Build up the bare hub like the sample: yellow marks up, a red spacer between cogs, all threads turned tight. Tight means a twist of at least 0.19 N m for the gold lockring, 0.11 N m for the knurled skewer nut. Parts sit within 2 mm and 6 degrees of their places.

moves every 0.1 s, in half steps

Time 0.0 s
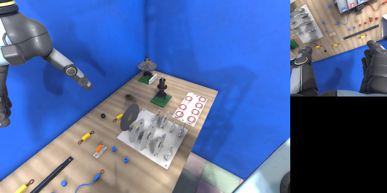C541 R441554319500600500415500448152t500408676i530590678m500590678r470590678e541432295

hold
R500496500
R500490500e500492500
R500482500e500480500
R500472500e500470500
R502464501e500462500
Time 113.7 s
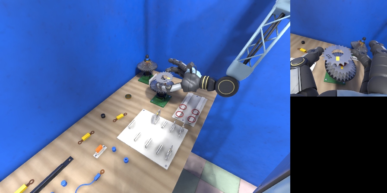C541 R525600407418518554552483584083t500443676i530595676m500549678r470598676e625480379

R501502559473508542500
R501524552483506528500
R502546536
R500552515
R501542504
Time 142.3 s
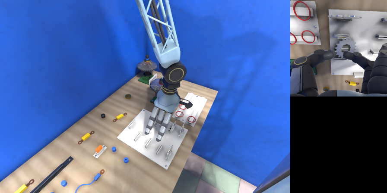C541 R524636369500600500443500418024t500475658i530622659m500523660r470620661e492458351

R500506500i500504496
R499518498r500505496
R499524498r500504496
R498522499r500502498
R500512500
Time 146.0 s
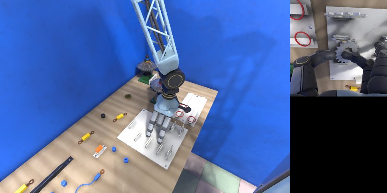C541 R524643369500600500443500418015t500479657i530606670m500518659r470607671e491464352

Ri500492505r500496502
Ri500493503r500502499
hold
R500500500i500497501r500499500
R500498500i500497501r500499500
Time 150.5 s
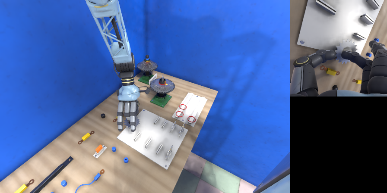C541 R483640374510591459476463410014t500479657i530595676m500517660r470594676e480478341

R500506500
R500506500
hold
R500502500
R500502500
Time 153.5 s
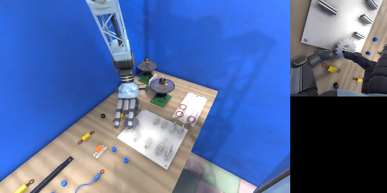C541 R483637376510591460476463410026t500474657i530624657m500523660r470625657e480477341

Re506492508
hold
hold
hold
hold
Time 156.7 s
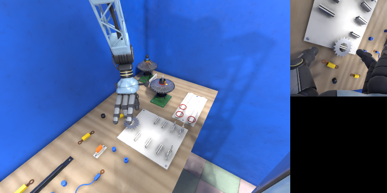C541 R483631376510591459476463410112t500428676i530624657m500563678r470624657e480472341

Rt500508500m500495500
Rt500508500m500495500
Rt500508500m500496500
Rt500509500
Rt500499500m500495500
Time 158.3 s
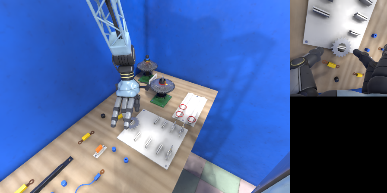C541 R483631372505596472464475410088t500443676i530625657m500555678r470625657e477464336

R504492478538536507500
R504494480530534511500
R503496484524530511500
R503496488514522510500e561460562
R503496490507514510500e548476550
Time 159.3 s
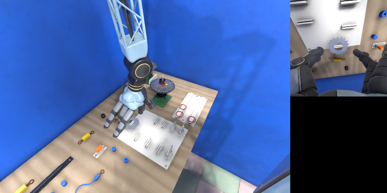C541 R484629367485599502433491426088t500443676i530625657m500555678r470625657e486448342

R503498490506516514500e443526437
R504498487508526523500e431542421
R505498483510532528500e426556411
R501496484516532523500e433554409
R501498484523532515500
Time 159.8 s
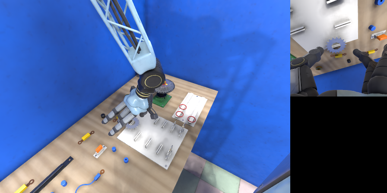C541 R484628364469594514421483442088t500443676i530625657m500555678r470625657e470457324

R503500484529530508500
R501498484531528501500
R501500484532526497500
R498500485533526495500
R499502481534524498500
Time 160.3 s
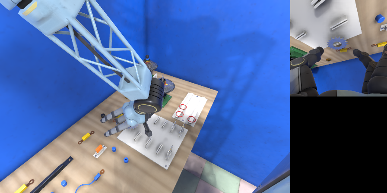C541 R484628361475586544409494460088t500443676i530625657m500555678r470625657e457468294

R500502479534524499500
R500506479529520502500
R498512485518514503500
R501516490
hold
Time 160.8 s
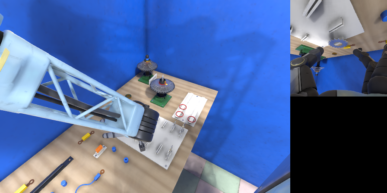C541 R485629357482576563404499473088t500443676i530625657m500555678r470625657e452481267

R501504498502500501500
hold
hold
R498510508
R495520515
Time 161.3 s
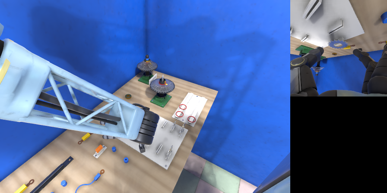C541 R484630357482575563404499473088t500443676i530625657m500555678r470625657e452483266

R496526522
R496526522
R496526522
R496524522
R496522520
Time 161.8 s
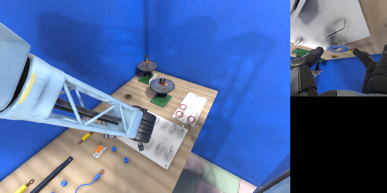C541 R483637363482575563404499473088t500443676i530625657m500555678r470625657e453489271

R495516515
R498510508
hold
hold
hold
R502498501t500503500m500496500
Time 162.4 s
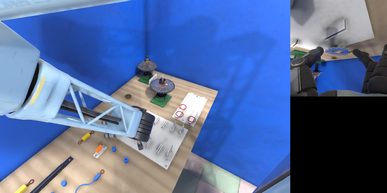C541 R482639365482575563404499473088t500443676i530625657m500555678r470625657e453491273

R502498501501500498500t500506500m500493500
Rt500510500m500490500
Rt500511500m500490500
Rt500502500i500498501m500496500r500498502
Rt500501499i500493506m500495499r500493506
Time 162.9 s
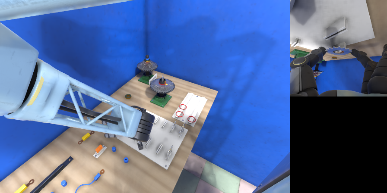C541 R483639365482575564404500473075t500450676i530623658m500548678r470624657e453491272

Ri500493506r500493506
Rt500504499i500493505m500494499r500492506
Ri500492506m500495500r500492506
Ri500492506r500493505
Rt500504500r500493505
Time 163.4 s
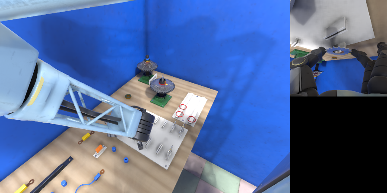C541 R483639365482575564404500473074t500449675i530612667m500547678r470612667e453491272

Ri500495503
hold
hold
R504482501
R508464500498500499500
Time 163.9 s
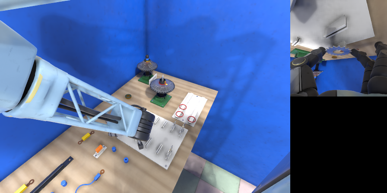C541 R483637365482575564404500473074t500450676i530608669m500547678r470609669e453490272

R522456502492498491500
R535460502486496483500
R538470505478492475500
R532480503472490469500
R527486506466488465500
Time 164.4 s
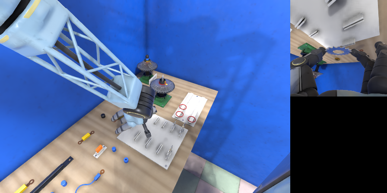C541 R491629365494587549407513466074t500450676i530608669m500547678r470609669e454472285

R526488505466488465500
R526488505467490470500
R524490505467490471500
R523492507468490474500
R521494506470490474500
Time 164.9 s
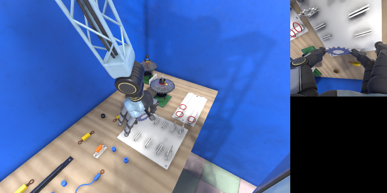C541 R498627366515596525416525452074t500450676i530608669m500547678r470609669e466453314

R521494506471490477500
R519494506469490478500
R521494506467490478500e584484612
R523496507465488477500e581498601
R522496502461488476500e580516597
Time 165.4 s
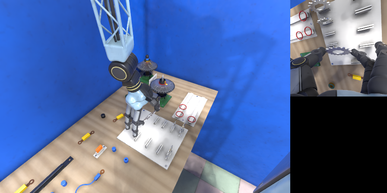C541 R504626366533594501428526436074t500450676i530608669m500547678r470609669e485447341

R526496505459488476500e579530592
R527496508459490476500e572542582
R527498506459490477500e563554571
R526498504458490479500e550562556
R530502503456490479500
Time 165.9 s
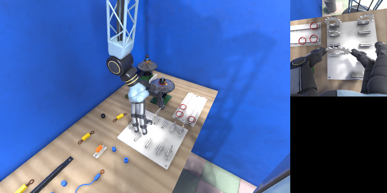C541 R511625367552581473440513421074t500450676i530608669m500547678r470609669e502458360

R532504505456490479500
R539510503463492483500
R548518501474496488500
R540526499487498494500
R521528500
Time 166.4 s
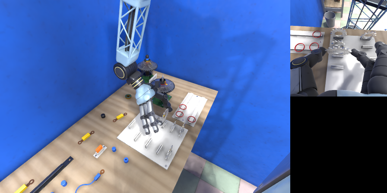C541 R521628368562566458444500417074t500450676i530608669m500547678r470609669e510474368

R504520501
R500510500
hold
hold
hold
R501502498
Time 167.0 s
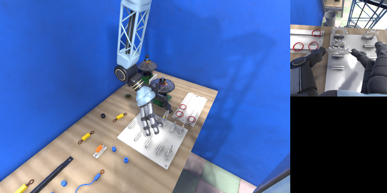C541 R521630368562566459444500417074t500450676i530608669m500547678r470609669e510477368

R501506498
R501508498499502498500
R500506500
R500504500500500500500
R500502500
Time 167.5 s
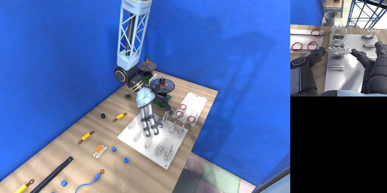C541 R521632368563566458444500417074t500450676i530608669m500547678r470609669e510479368

hold
R500502500
hold
R500502500
hold
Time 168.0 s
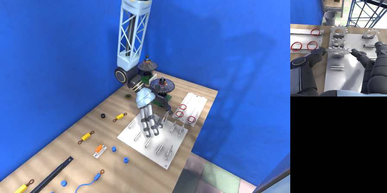C541 R521632367562566458444500417074t500450676i530608669m500547678r470609669e510479368

R500502500
R501502498
R501504498
hold
R500504500
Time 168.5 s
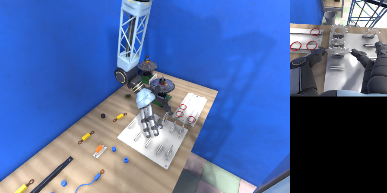C541 R521633367562566458444500417074t500450676i530608669m500547678r470609669e509480368

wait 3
Rt500502500m500496499r500499500
Rt500501500m500499500r500499500
Rt500499500m500501500r500501500
hold
Rt500499500m500501500
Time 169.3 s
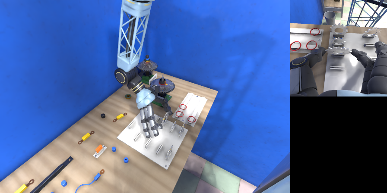C541 R521633367562566458444500417076t500449676i530608669m500548678r470610669e509480368

Rt500498500m500501500r500499500
Rt500496500m500504500r500499500
Rt500494500i500506496m500507500r500505496
Ri500511492r500511492
Ri500512492r500512491
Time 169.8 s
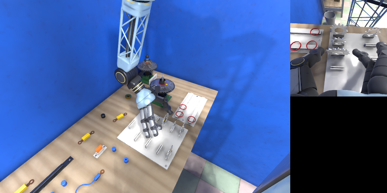C541 R521633367562566458444500417086t500444676i530613666m500554678r470613666e509480368

Ri500510493r500510492
Ri500506495r500507495
Ri500503497
Ri500502498
Ri500503497
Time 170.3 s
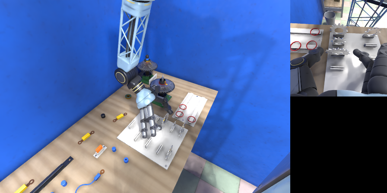C541 R521633367562566458444500417089t500443676i530620661m500555678r470623658e509480368

Rr500502498
Ri500505496r500502498
R499498502i500503497
R490488507i500505496
R479478515i500502498r500503497
R471468521
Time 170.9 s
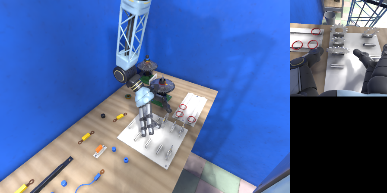C541 R519631369562566458444500417089t500443676i530624657m500555678r470622659e509479368

R469466520
R472472519
R481480513
R492490506
hold
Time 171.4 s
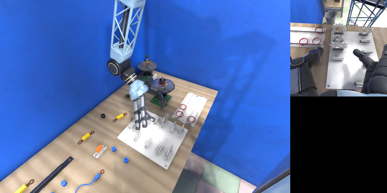C541 R513625373562566458444500417089t500443676i530625657m500555678r470622659e508476367

hold
R500500500
Rm500501500
Rt500493502m500506501
Rt500482503m500518502
Rt500473502m500528501
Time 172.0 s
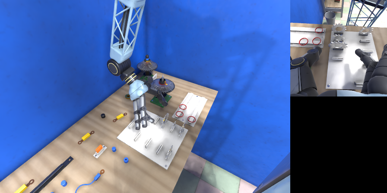C541 R513625373562566458444500417111t500432678i530625657m500567680r470622659e508476367

Rt500472499m500528499
Rm500519498
hold
Rt500495498
hold
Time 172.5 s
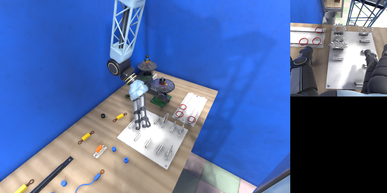C541 R513625373562566458444500417152t500409676i530625657m500591678r470622659e508476367

Rt500500499m500497500r500502498
Rt500504500m500494500
Rt500508500m500491500
Rt500510500m500490500r500503497
Rt500511500m500490500
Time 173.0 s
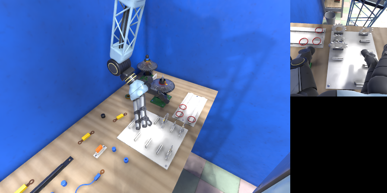C541 R513625373562566458444500417138t500418676i530625657m500579679r470621660e508476367

Rt500509499m500490499
Rt500507499m500490499
Rt500506500m500490500
Rt500506500m500490500
Rt500507500m500489500
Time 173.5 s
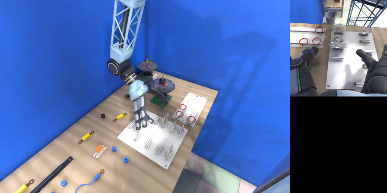C541 R513625373562566458444500417112t500428676i530625657m500564678r470621660e508476367

Rt500508500m500495500
Rt500509500m500495500
Rt500509500
Rt500498500
Rt500504501i500497503m500487500r500502498
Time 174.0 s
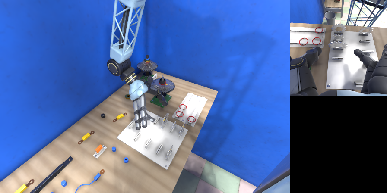C541 R513625373562566458444500417098t500435676i530625657m500557678r470621660e508476367

Rt500499500i500501500m500499500r500504496
Rt500504500r500504496
Ri500501499m500501500
Rt500504500m500503500r500503497
hold
Rr500503497
Ri500502498r500503497
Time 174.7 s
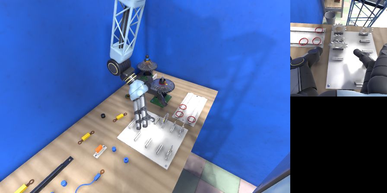C541 R513625373562566458444500417093t500440676i530623658m500556678r470618663e508476367

Rr500503497
R500496500r500503497
R502484499r500503497
R507470498503500505500
R512468493511500518500r500505496e542418519
R518472489521502535500r500506495e569386527
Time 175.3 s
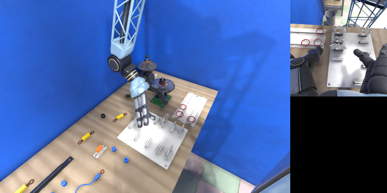C541 R514621372559570461444500417093t500440676i530623659m500556678r470616665e511467368

R523480486524504547500e583378524
R521484485522504552500r500505496
R519490485515506556500r500505496e601410524
R520492489508508559500r500505496e613432527
R521496494505508554500r500503497e614458529
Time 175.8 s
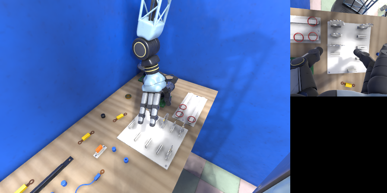C541 R519618369520594472443488419093t500440676i530623659m500557678r470622659e534442374

R516498494503506547500e616478530
R512498493505506541500e617490528
R515502492519504528500
R516504488532502518500
R510506482536502506500
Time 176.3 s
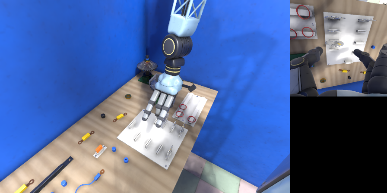C541 R522618367490598485445482418093t500440676i530623659m500557678r470624657e549436377

R507512483535502500500e386494462
R511518491530502496500e389510465
R511524497518500495500e428522481
R504524501e464524494
R500516500502500499500e485516500
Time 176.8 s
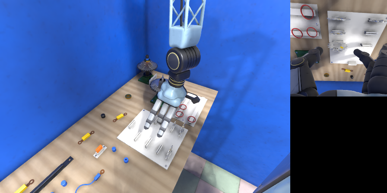C541 R524622365491599505444499417093t500440676i530623659m500557678r470624657e530438371

R500506500
hold
hold
R499516504
R496532505
